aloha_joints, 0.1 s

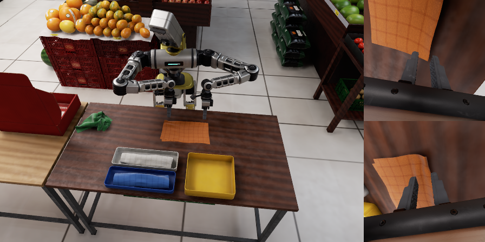R joints 92 20 -100 129 -113 91 28, 332 -41 60, 34 -5 -94, -93 13 -35, 24. L joints 88 60 -97 139 -118 79 -16, 361 184 60, 35 -4 -94, -93 12 -35, 22. Torso joints 339. Base. Camera 1448 -10 1159, -69 3 -72, 4 100 0
[1.531, 1.051, -1.695, 2.426, -2.054, 1.377, -0.272, 0.20, 1.601, 0.353, -1.741, 2.259, -1.966, 1.595, 0.491, 0.22, 0.339, 0.000, 0.000, 0.000]

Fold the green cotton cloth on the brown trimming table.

[1.558, 1.048, -1.708, 2.426, -2.030, 1.378, -0.272, 0.20, 1.602, 0.356, -1.729, 2.259, -1.949, 1.600, 0.485, 0.22, 0.337, 0.000, 0.000, 0.000]
